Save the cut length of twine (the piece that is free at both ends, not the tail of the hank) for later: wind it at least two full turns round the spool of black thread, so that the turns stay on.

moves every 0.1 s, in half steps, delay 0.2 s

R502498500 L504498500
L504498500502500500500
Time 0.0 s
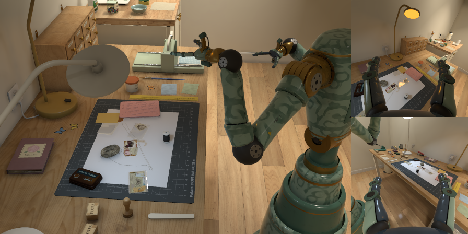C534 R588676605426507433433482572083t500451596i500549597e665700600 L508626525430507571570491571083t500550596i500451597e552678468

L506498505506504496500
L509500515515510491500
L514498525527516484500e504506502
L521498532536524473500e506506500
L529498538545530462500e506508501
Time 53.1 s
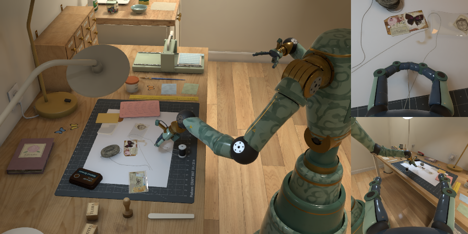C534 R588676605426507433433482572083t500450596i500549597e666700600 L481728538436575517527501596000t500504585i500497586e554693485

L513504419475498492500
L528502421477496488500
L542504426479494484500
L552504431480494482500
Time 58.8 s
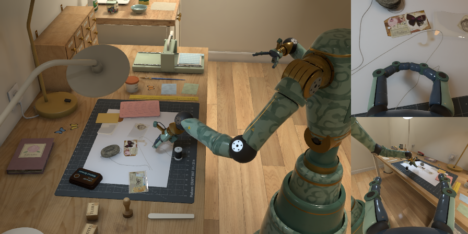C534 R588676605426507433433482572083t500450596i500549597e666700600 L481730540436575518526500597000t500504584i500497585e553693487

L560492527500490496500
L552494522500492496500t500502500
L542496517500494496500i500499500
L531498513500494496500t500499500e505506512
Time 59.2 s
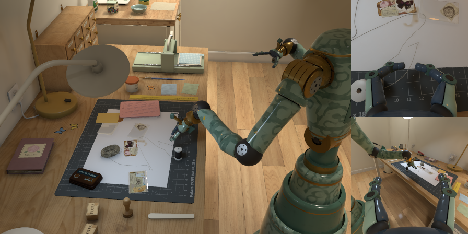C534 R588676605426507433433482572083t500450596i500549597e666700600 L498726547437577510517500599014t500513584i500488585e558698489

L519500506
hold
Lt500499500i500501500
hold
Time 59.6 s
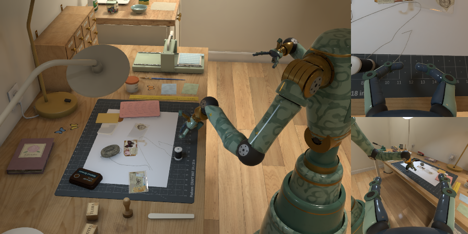C534 R588676605426507433433482572083t500450596i500549597e666700600 L504725550439579508513500599015t500513584i500487585e560700491

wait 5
L486504501495510490500
L474510502490518479500
L468512503490522475500
L468512505490522475500
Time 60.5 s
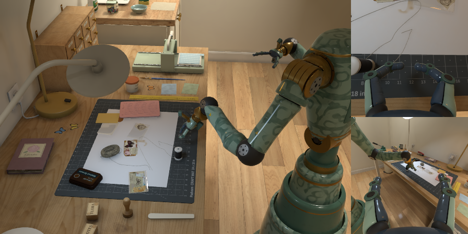C534 R588676605426507433433482572083t500450596i500549597e666700600 L503726550441581508516501599013t500512584i500488585e559699492

L470510504490522475500
L470510502492520473500
L470512502492520473500
L470512504490522475500
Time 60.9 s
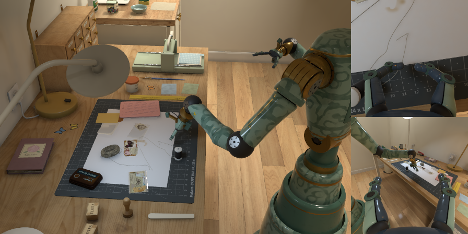C534 R588676605426507433433482572083t500450596i500549597e666700600 L496729551459591509532504595013t500512584i500488585e552695496

L470512504490522475500
L470512504490520475500
L474508504492518479500
L480506504495516482500
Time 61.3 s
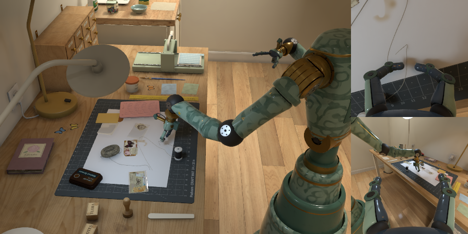C534 R588676605426507433433482572083t500450596i500549597e666700600 L490733552480598507547503588013t500512584i500488585e545689506

L490504501495510490500
L498500498498502496500
hold
hold
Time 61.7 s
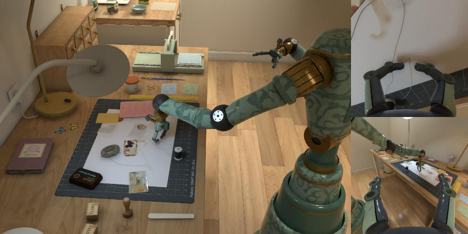C534 R588676606426507433433482572083t500450596i500549597e666700600 L485735553494600504557500582013t500512584i500488585e540683516

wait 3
L504496500
hold
hold
L504498498
hold
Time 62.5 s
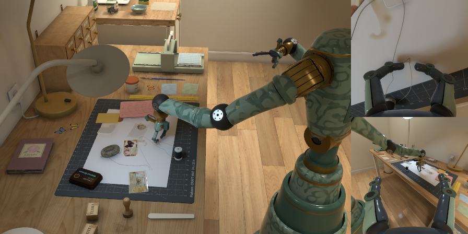C534 R588676605426507433433482572083t500450596i500549597e666700600 L485735553494600504557500582013t500512584i500488585e540683516

L502498500500524502500
L502498500496566502500
L502496498494594504500
L502496498494604504500
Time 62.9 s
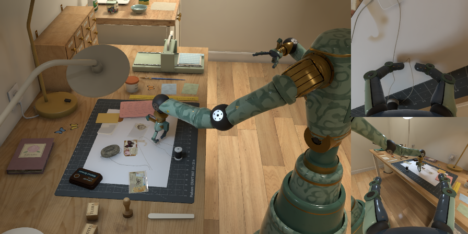C534 R588676605426507433433482572083t500450596i500549597e666700600 L485735553494600504567501574013t500512584i500488585e540683516

L504498498494606504500
L504498500494604504500
L502498498492604505500
L502498498492604505500
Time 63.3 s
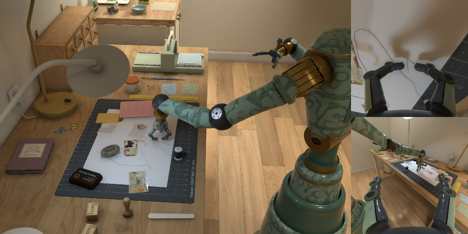C534 R588676605426507433433482572083t500450596i500549597e666700600 L486735553494600504600506506013t500512584i500488585e539682514

L502498500494606502500
L504496500494606502500
L504496498494604504500
L502498498494604504500
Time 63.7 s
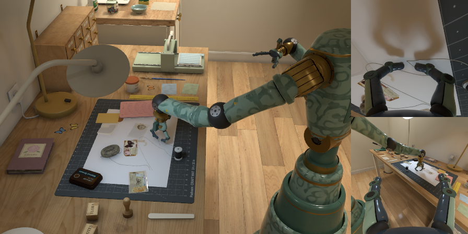C534 R588676605426507433433482572083t500450596i500549597e666700600 L485735553495600504575507434013t500512584i500488585e538680514

L502498500494606504500
L502498500492606505500
L504498498492604505500
L504498498494604504500
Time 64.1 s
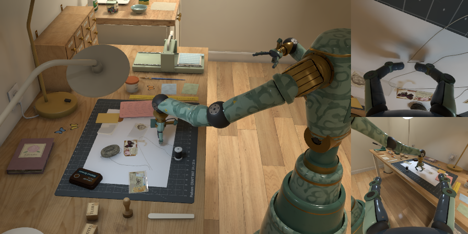C534 R588676605426507433433482572083t500450596i500549597e666700600 L485735553494600504506504400013t500512584i500488585e537679513

L502498500496582502500
L502496500498540502500
hold
L504498498500502500500
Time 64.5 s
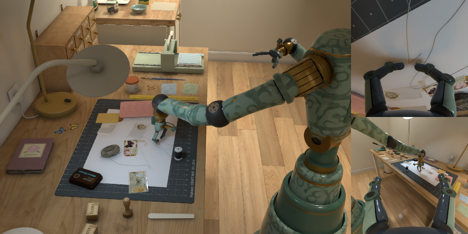C534 R588676605426507433433482572083t500450596i500549597e666700600 L485735553494600504445500417013t500512584i500488585e536678512

hold
hold
L502502502498502496500
L502506504496504494500
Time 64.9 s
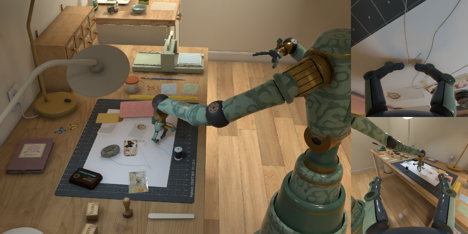C534 R588676605426507433433482572083t500450596i500549597e666700600 L485735553494600504443500418013t500512584i500488585e536678512

L502506502498504496500
L502504500
L504504498
L504502498
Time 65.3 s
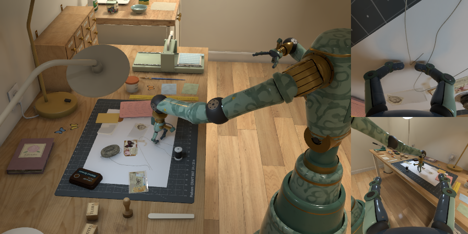C534 R588676606426507433433482572083t500450596i500549597e666700600 L485736554497600502441500419013t500512584i500488585e536677516

hold
L502498500
hold
hold
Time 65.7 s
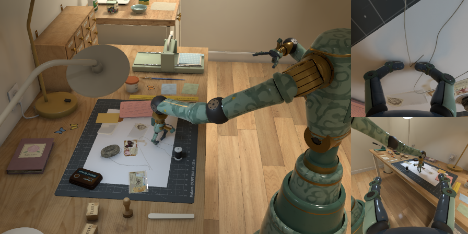C534 R588676605426507433433482572083t500450596i500549597e666700600 L485737553497600502441500419013t500512584i500488585e536677516

L504500498
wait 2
L504500496
L506502496
Lt500500501
Li500500501
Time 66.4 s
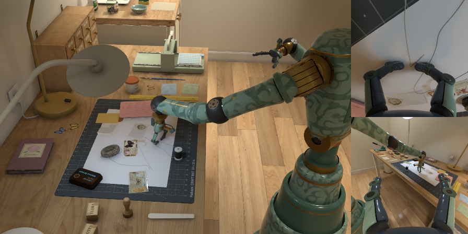C534 R588676605426507433433482572083t500450596i500549597e666700600 L485737554497600502441500419013t500512584i500488584e536677517

Lt500499500i500502500
Lt500498499i500505498
hold
hold
L502502498i500501500
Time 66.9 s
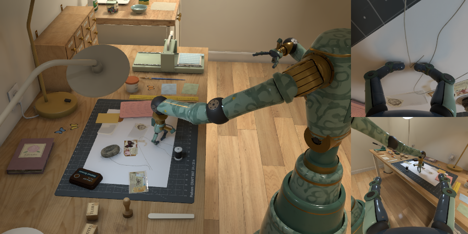C534 R588676605426507433433482572083t500450596i500549597e666700600 L486737553497600502441500419010t500511583i500490583e536677516

Lt500499501i500500501
Lt500500502i500499502
hold
hold
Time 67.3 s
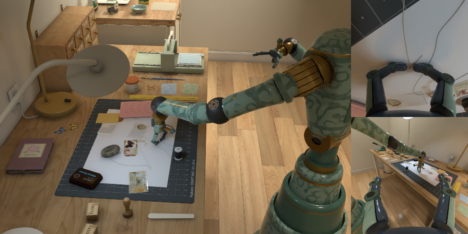C534 R588676605426507433433482572083t500450596i500549597e666700600 L485738553497600502441500419007t500510582i500492583e536677517

L504504500
L504504502500502500500
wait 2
Li500498502
hold
L502506502
L502508504500500498500
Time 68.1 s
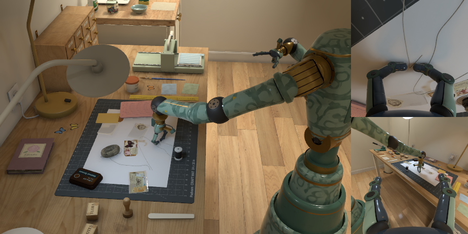C534 R588676605426507433433482572083t500450596i500549597e666700600 L485738553497600502440500420007t500510583i500492583e536677517

hold
L502508502500500500500
hold
hold
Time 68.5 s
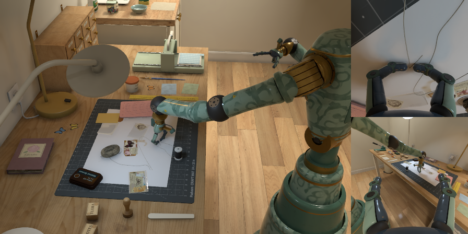C534 R588676605426507433433482572083t500450596i500549597e665700600 L485738553498600501441500420007t500510582i500492582e536677519

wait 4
L504502502
L504498502t500498501i500502501
hold
L504498500i500502500
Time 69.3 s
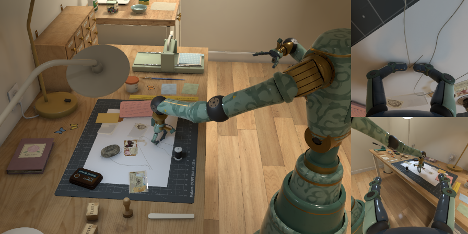C534 R588676606426507433433482572083t500450596i500549597e665700600 L485738554498600501440500420007t500510582i500492582e536677519

Lt500498500i500502500
Lt500498500i500502500
Lt500498500
Lt500498500i500502500
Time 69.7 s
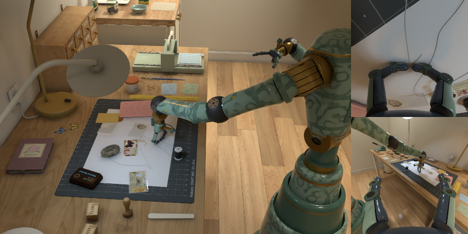C534 R588676606426507433433482572083t500450596i500549597e666700600 L485738554498600501440500420003t500508583i500494583e536677518

Lt500498500
Lt500498500i500502500
Lt500498500
Li500502500
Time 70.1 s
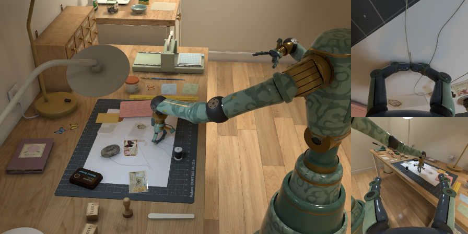C534 R588676605426507433433482572083t500450596i500549597e666700600 L485738554498600502440500420000t500506583i500496583e536677518

Lt500498500
Li500502499
hold
Li500502499
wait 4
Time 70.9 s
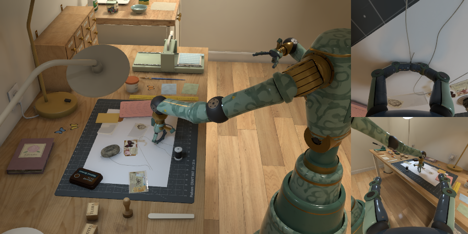C534 R588676605426507433433482572083t500450596i500549597e666700600 L485737554498600502440500420000t500505583i500497583e536677518

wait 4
L502496500
L502490500
L504484498i500503499
L504480498t500498499
L502478498
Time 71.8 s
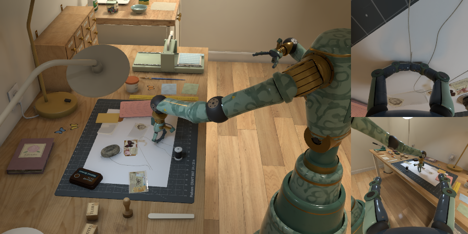C534 R588676606426507433433482572083t500450596i500549597e666700600 L485736554498600501440500420000t500505583i500497583e536677518

L502478498
L504486498
L504494498
hold
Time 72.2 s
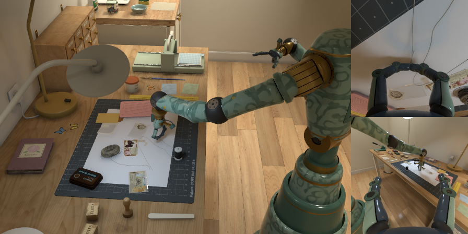C534 R588676605426507433433482572083t500450596i500549597e666700600 L485732554498600502440500420000t500504583i500497583e535676515

hold
L491498491504496504500
L478498482509494509500
L467498471509490513500
L463498463509486517500e496494474
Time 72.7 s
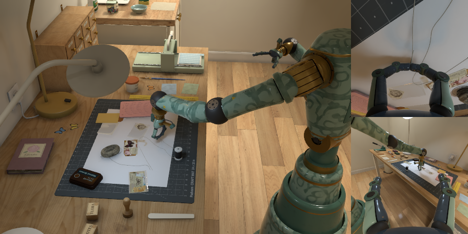C534 R588676605426507433433482572083t500450596i500549597e666700600 L484732553497600503441500419000t500504583i500497583e535676514

L466500459510480519500e497496466
L472500458510474519500
L478498458507470517500
L484498457505468514500
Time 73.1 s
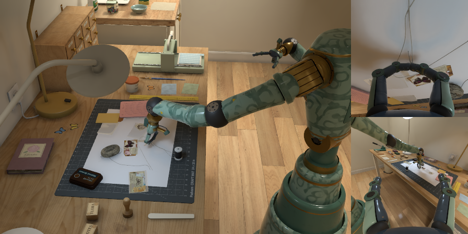C534 R588676605426507433433482572083t500450596i500549597e666700600 L477733546484598509450500413000t500504583i500497583e535675508

L490498457503466512500
L494496452501464508500
L500496450498462502500
L504498452496462498500
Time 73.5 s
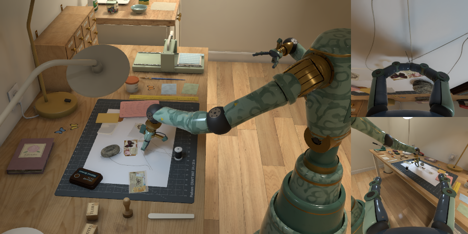C534 R588676605426507433433482572083t500450596i500549597e666700600 L472733537472596507472499404000t500504583i500497583e536676500

L506498451498462496500
L510498451498464498500
L516498451498464498500
L518498454498462496500
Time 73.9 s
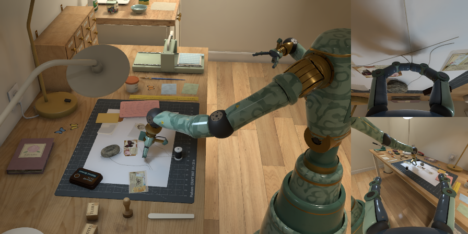C534 R588676605426507433433482572083t500450596i500549597e666700600 L472733526471596497500497400000t500504583i500497583e536675494

L522498456500462496500
L527496458500462496500
L531496461500462496500
L533498463500462496500
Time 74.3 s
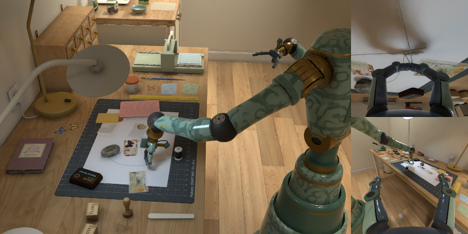C534 R588676605426507433433482572083t500450596i500549597e666700600 L475733517475596489525496403000t500504583i500497583e537674488

L535498465500464496500
L538498469502464496500
L540498473502462498500
L542498476502462498500
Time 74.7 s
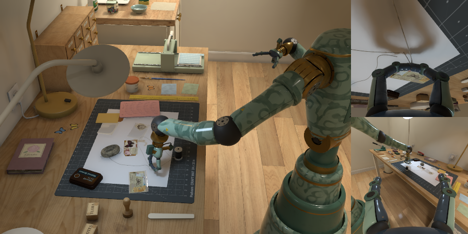C534 R588676605426507433433482572083t500450596i500549597e666700600 L482733508483597482553494416000t500504583i500497583e539672481

L545496480502462496500
L545498482502462496500e502474478
L545498486502464498500e500472480
L545498490504464498500e504474480
